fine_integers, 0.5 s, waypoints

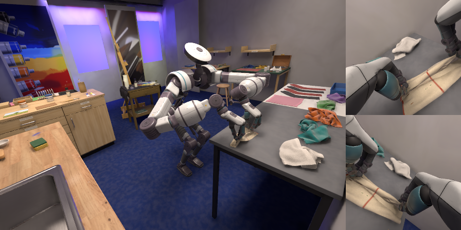R 708 -270 867, 13 1 -99, 98 14 13, 0, tips 21 47 154, 30 62 155, 6 59 154. L 699 -77 847, 0 0 -100, -100 -5 0, 0, tips 20 -52 152, 31 -65 155, 6 -64 155. Base. Camera 1107 -1068 1407, -72 57 -41, 65 76 -8
70837,-27044,86657,19984,23050,1377,0,2053,4654,15421,2984,6243,15481,556,5906,15412,69935,-7704,84747,22773,-21620,-33,0,2022,-5165,15234,3093,-6514,15489,592,-6392,15458,0,0,0

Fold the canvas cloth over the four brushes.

70691,-26997,86671,20010,23094,1264,0,2361,6774,14717,2886,4902,15030,616,5517,15201,69832,-7655,84853,22772,-21614,-81,0,2116,-5337,15201,2995,-6411,15488,594,-6464,15410,2,1,1
